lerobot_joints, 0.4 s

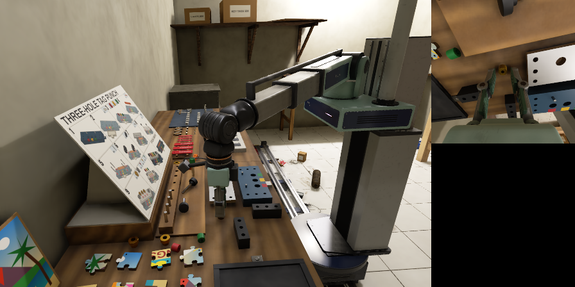R joints -43 85 151 169 0 -85 53, 620 527 34, 0 0 -100, -17 -98 0, 29. Torso joints 687. Base. Camera 648 1079 443, -3 -93 -37, -100 5 -3
{"j1.pos": -42.7, "j2.pos": 84.5, "j3.pos": 150.9, "j4.pos": 169.5, "j5.pos": 0.0, "j6.pos": -84.7, "j7.pos": 52.7, "grip.pos": 30, "t1.pos": 686.6, "forward.pos": 0.0, "left.pos": 0.0, "turn_left.pos": 0.0}

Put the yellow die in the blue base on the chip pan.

{"j1.pos": -42.7, "j2.pos": 84.0, "j3.pos": 151.2, "j4.pos": 169.8, "j5.pos": 0.0, "j6.pos": -84.2, "j7.pos": 52.7, "grip.pos": 30, "t1.pos": 686.6, "forward.pos": 0.0, "left.pos": 0.2, "turn_left.pos": 0.0}
